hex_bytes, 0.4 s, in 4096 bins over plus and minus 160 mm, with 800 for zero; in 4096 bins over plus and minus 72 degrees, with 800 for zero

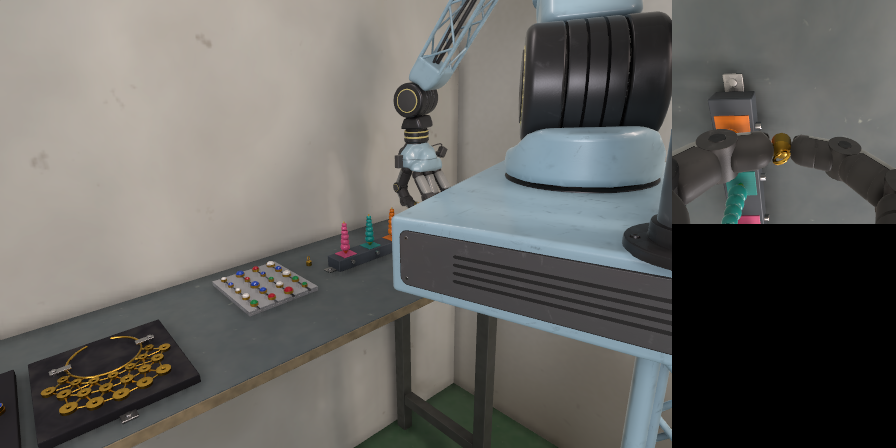R 188 343 1114, 0 100 1, 52 1 -85, 10, tips 0 -20 158, 30 103 172, 0 14 160, -30 105 171. Base. Camera 457, -2 31 95, 100 7 0

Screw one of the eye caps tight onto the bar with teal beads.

4A76696718068036C5FFF8008008008007C481A8008008008007E480E800800800
